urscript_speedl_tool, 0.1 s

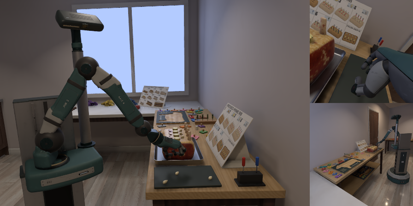R 90 470 1028, 20 92 33, 97 -14 -19, 14, tips 17 26 106, 17 67 107, 7 43 74. Base. Camera 559, -1 19 98, 100 3 0

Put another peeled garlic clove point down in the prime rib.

speedl(in_tool([-0.187, 0.000, 0.056, -0.07, 0.41, 0.94]), a=5)
rq_move(218)
set_thumb([0.000, 0.000, 0.000])
set_index([0.000, 0.000, 0.000])
set_middle([0.000, 0.000, 0.000])
set_base([0.000, 0.000, 0.00])
